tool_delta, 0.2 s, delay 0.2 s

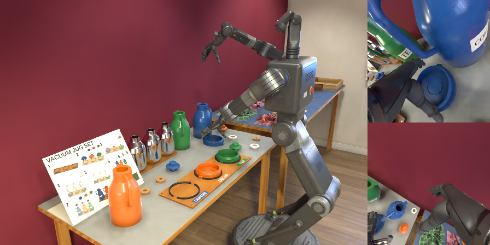R 169 289 2063, 0 100 0, -81 0 58, 96, tips 15 -12 123, 21 106 124, 4 106 125, -13 107 122, -28 104 102. L 179 777 1918, 0 100 0, 100 0 1, 96, tips 15 30 112, 21 -123 113, 4 -124 114, -13 -125 110, -29 -119 90. Base. Camera 811, -1 33 94, 100 2 0

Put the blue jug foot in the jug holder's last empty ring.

R500500500500500500500 L500500510500500500500t500500501i500500500m500500500r500500500l500499499
